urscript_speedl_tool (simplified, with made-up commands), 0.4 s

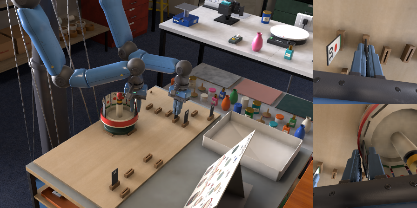R -40 945 1427, 1 99 10, -99 0 12, 18. L 154 997 1496, -6 100 -7, -80 0 60, 7. Base. Camera 1066, 3 54 84, 100 -6 0

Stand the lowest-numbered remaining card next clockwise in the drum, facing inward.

right: speedl(in_tool([0.000, 0.001, -0.027, 0.00, 0.00, 0.00]), a=5)
right: rq_move(205)
left: speedl(in_tool([0.000, 0.000, 0.000, 0.00, 0.00, 0.00]), a=5)
left: rq_move(254)
set_base([0.000, 0.000, 0.000])
